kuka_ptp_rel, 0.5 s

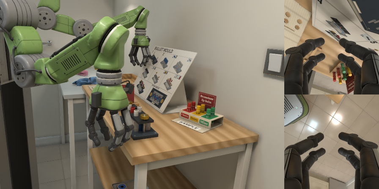R joints 25 20 -8 104 110 160 111, 462 -375 75, 0 0 -100, 90 -44 0, 28, tips 18 -22 147, 18 22 147, -18 22 147, -18 -22 147. L joints 26 -26 89 49 122 147 -113, 436 367 173, 1 0 -100, 88 -47 1, 28, tips 18 22 146, 18 -22 146, -18 -22 146, -18 22 147. Torso joints 827. Base. Camera 601 -901 346, -11 96 -26, 99 12 4

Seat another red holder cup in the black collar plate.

R: PTP_REL {A1 -0.02, A2 0.03, A3 0.19, A4 0.00, A5 -0.74, A6 0.80, A7 -0.72}
R: GRIP(28.4)
L: PTP_REL {A1 16.96, A2 4.72, A3 -5.09, A4 -1.84, A5 3.10, A6 -3.86, A7 3.78}
L: GRIP(27.8)
SET_torso({t1 -1.5})
